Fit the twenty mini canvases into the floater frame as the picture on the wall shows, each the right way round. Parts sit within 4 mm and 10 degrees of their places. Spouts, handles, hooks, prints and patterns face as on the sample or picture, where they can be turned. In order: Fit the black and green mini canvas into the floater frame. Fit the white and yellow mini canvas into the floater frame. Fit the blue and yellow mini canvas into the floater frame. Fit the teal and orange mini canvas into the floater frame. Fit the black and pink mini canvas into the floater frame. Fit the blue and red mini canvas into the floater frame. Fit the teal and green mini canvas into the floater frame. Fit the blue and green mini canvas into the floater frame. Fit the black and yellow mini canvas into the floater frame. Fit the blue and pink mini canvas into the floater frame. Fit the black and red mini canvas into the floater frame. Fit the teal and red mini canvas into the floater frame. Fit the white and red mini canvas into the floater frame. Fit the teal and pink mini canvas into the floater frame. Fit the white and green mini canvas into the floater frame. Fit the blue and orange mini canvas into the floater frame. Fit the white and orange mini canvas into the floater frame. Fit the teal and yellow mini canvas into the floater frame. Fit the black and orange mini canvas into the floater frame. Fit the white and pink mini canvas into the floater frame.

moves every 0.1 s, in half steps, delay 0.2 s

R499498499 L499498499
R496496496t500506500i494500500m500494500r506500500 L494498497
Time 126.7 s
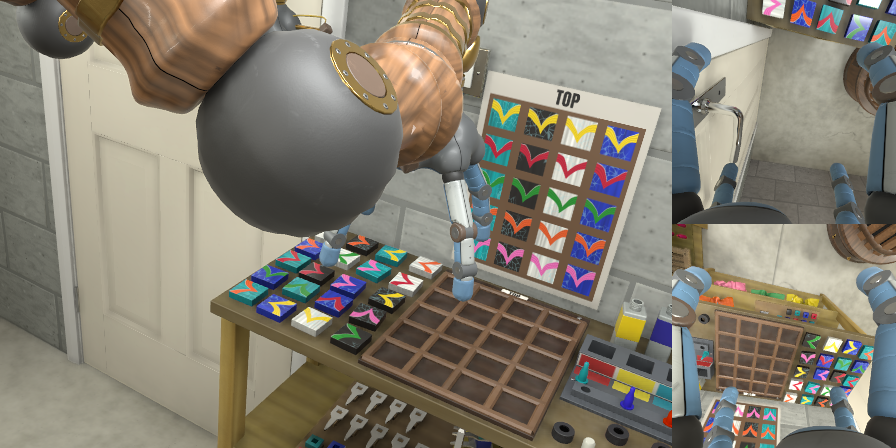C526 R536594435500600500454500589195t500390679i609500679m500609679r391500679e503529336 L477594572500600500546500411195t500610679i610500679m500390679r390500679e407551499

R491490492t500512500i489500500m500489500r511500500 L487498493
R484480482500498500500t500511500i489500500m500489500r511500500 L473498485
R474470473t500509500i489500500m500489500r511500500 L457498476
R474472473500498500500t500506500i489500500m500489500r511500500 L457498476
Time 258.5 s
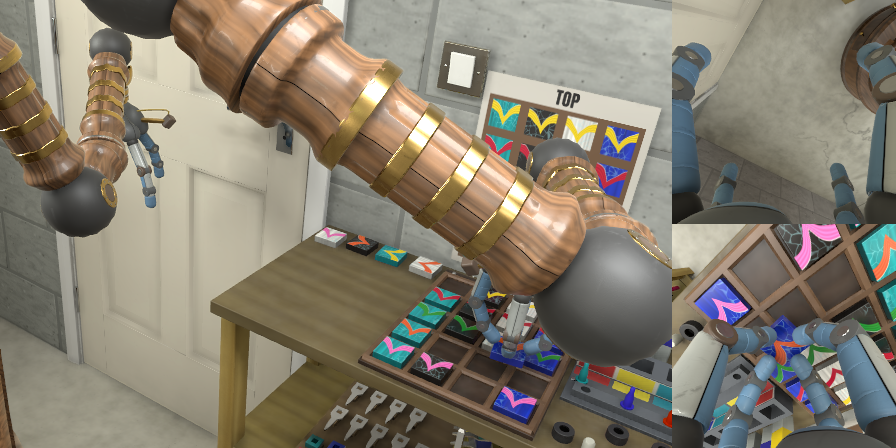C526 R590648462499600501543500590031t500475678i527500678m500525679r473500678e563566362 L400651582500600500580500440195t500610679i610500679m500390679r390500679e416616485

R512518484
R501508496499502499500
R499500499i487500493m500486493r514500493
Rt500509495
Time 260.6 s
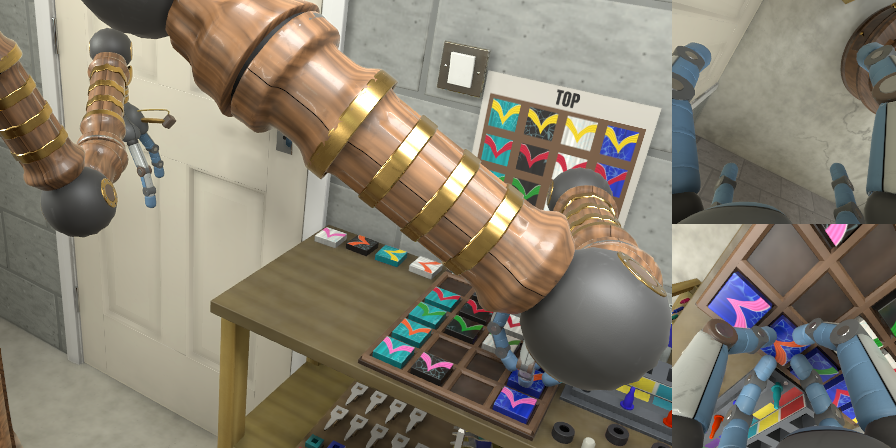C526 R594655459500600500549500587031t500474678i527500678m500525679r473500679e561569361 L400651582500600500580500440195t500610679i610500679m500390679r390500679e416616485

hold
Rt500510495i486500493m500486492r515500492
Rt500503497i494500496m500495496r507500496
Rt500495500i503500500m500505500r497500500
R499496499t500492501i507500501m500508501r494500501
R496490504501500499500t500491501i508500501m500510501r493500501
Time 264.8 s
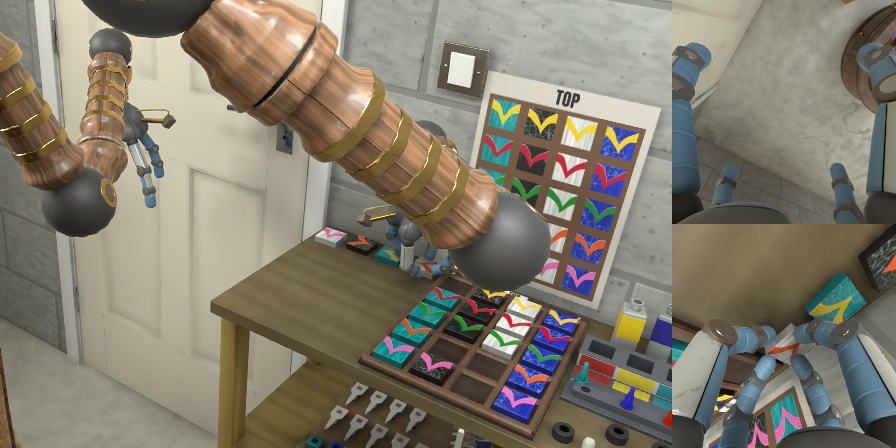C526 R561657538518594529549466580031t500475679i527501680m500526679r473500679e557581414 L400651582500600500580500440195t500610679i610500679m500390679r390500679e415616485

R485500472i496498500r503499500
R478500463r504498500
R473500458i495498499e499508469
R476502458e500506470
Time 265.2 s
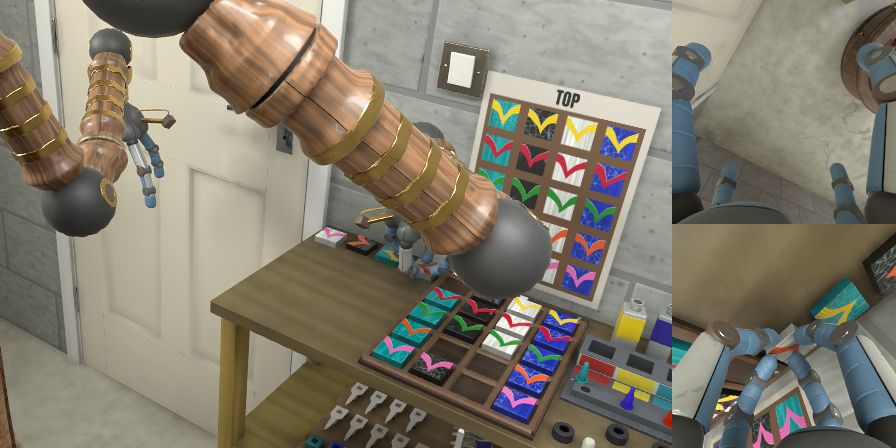C526 R558657534518594529549465580027t500476678i527502680m500523678r473501680e556583409 L400651582500600500580500440195t500610679i610500679m500390679r390500679e415616485

R482502467i494498498r505498498
R487502479
R491502489i494497497r506497497
Ri493497497
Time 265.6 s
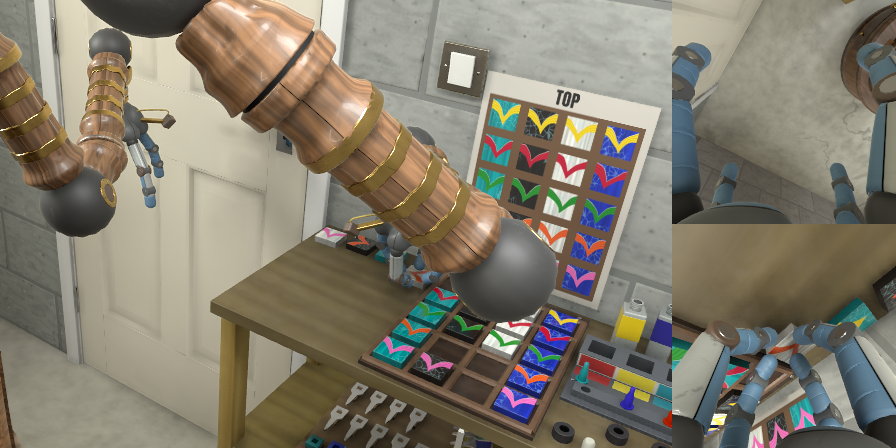C526 R554657527518594530549465580028t500476679i527501680m500524679r473501680e556584403 L400651582500600500580500440195t500610679i610500679m500390679r390500679e415616485

Rr507497497
hold
Rt500497500i495497496m500503500r505497496
Rt500491500i501497496m500509500r499497496
R499500499499500501500t500491500i504497496m500510500r496497496
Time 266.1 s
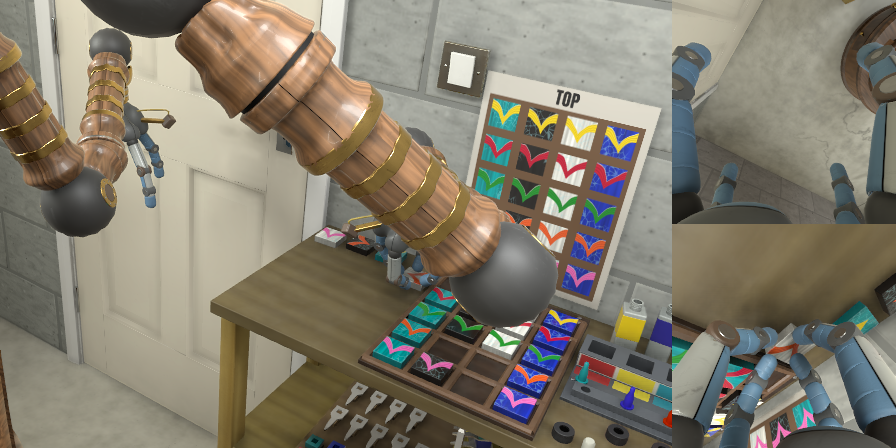C526 R554657526518594529549465580028t500476679i527501680m500524679r473501680e556584402 L400651582500600500580500440195t500610679i610500679m500390679r390500679e415616485

R502492504490500505500i504498497r495499497
R505486510482500510500i505500500r495500500
R508486518472500515500t500499500i504502502r496502502
R512488522465500520500i503502503r498502503
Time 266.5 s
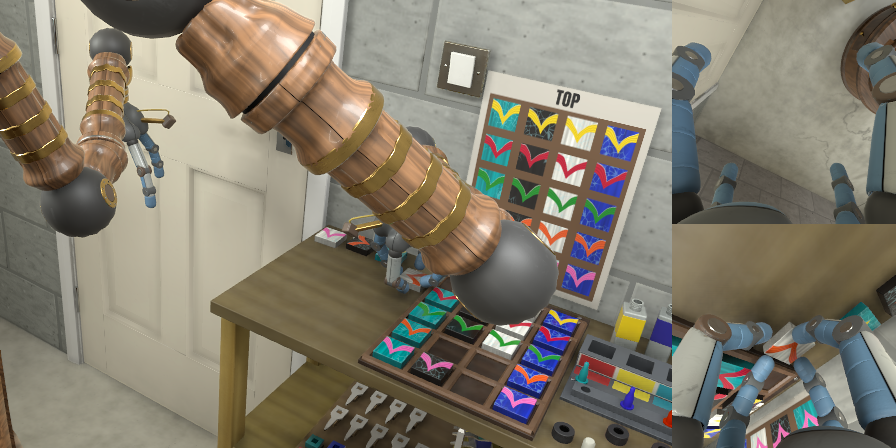C526 R554656527515596525550471582047t500467679i530498676m500533678r470498676e557582408 L400651582500600500580500440195t500610679i610500679m500390679r390500679e415616485

R509496520469500518500i502502502r499502502
R506502514478500515500
Re497480541
R500498500
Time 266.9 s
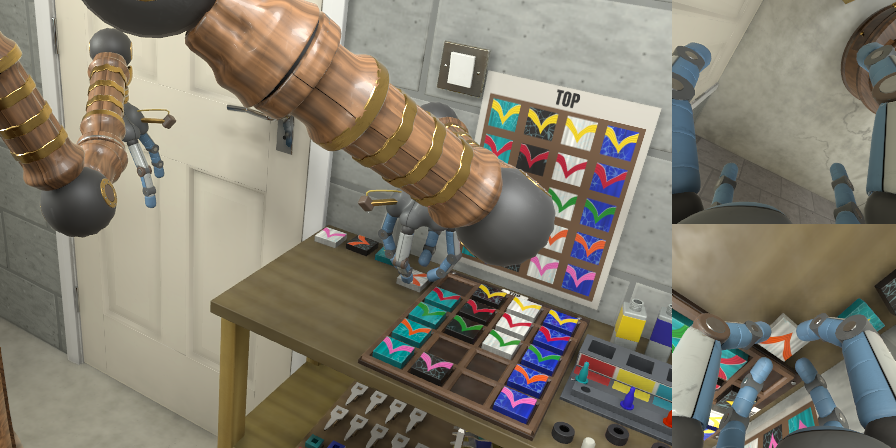C526 R556656531501600501552499585048t500466679i534500679m500534679r466500679e558574425 L400651582500600500580500440195t500610679i610500679m500390679r390500679e415616485

R499498499500500500500
hold
hold
R498506496t500502500i498500500m500498500r502500500
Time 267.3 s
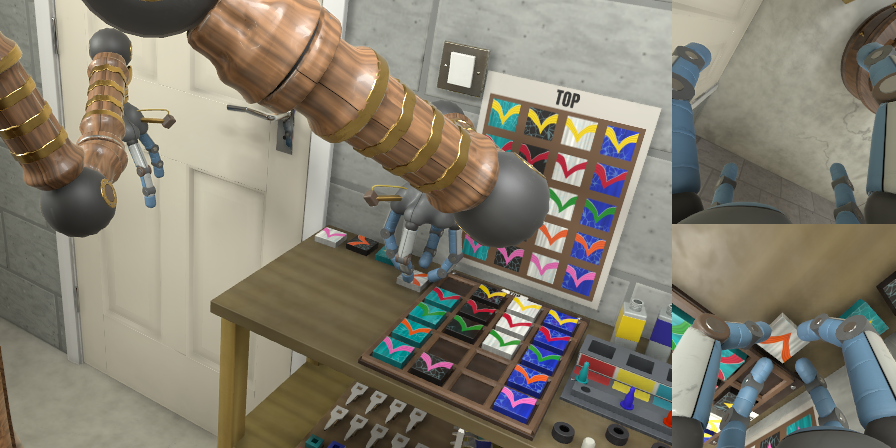C526 R556656531500600500552500585048t500466679i534500679m500534679r466500679e558573427 L400651582500600500580500440195t500610679i610500679m500390679r390500679e415616485

R497512492t500505500i496500500m500496500r505500500
Ri496500500m500496500
Rt500505500i495500500m500495500r505500500
Rt500499500i501500500m500495500r505500500
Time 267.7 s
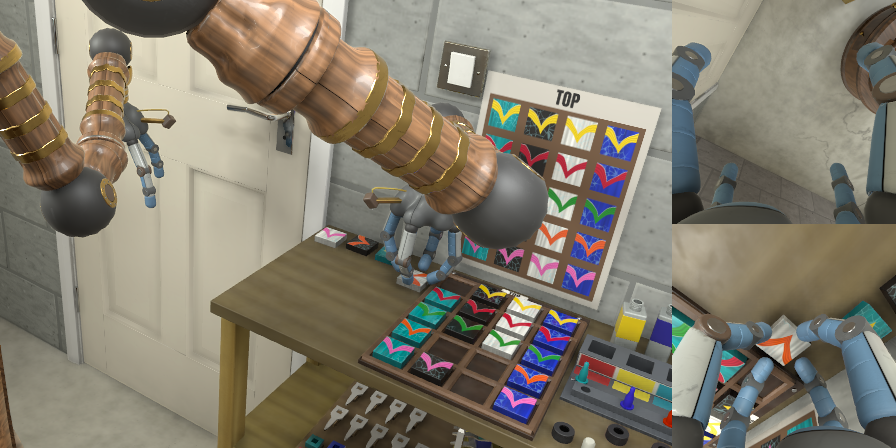C526 R556657530500600500552500585042t500470679i531500679m500531679r470500679e557574426 L400651582500600500580500440195t500610679i610500679m500390679r390500679e415616485

R499500499t500502499i497500499m500497499r503500499
Rt500506497i491500496m500492496r509500496
R497500497t500508497i490500496m500491495r509500495
R497494497i490500496m500492496r509500496
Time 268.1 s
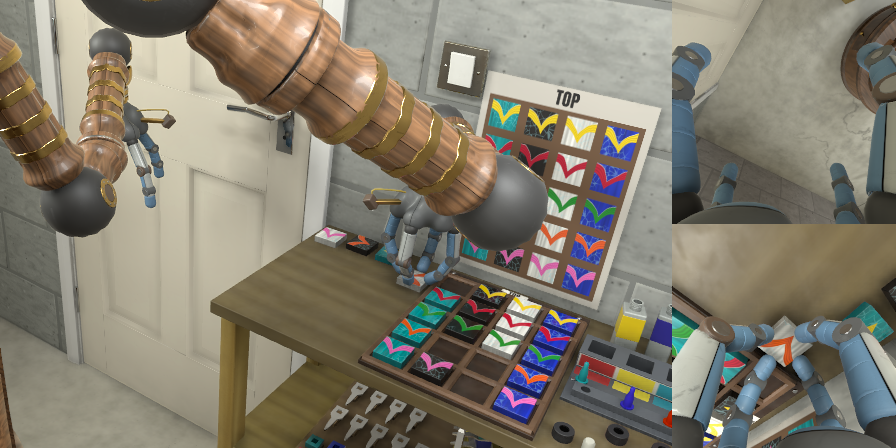C526 R556657530500600500552500585037t500472678i530500679m500528679r473500679e557574426 L400651582500600500580500440195t500610679i610500679m500390679r390500679e415616485

R498486496500498500500t500505498i489500495m500491496r510500495
R501472493500494500500i488500495m500490496r511501495
R504464484500488500500t500506497i487500494m500488495r512501494e517480491
R512460467500478500500t500507497i486500494m500487494r513501494
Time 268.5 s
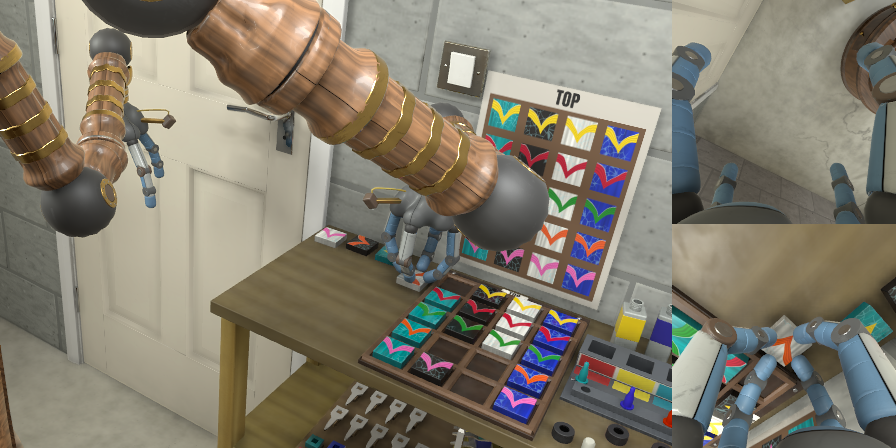C526 R556655529500600500551500586032t500475677i528500678m500527678r474499678e558573425 L400651582500600500580500440195t500610679i610500679m500390679r390500679e415616485

R518462448500464500500t500508496i484500493m500486493r515501493
R525472427500450500500t500509496i483500492m500485493r516501492
R531482414499440499500t500510495i482501491m500484492r517501491e532474425
R532490410497436500500i481501491m500483491r518501491e529472423
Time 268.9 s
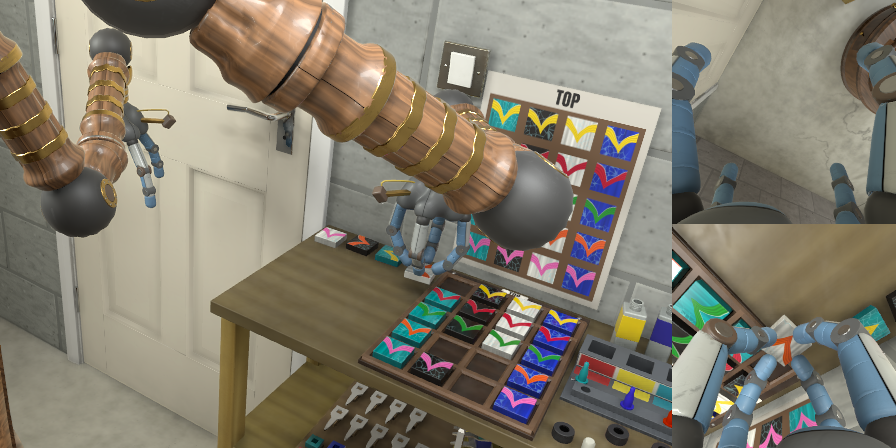C526 R560647519500600501526499597032t500475677i528499678m500526678r474499678e564569414 L400651582500600500580500440195t500610679i610500679m500390679r390500679e416616485

R532496410499436501500t500511494i480500490m500482490r519501490e523474423
R532498410499436501500e519474422
R532498410499436501500e517470423
R530498410497436500500e513468425
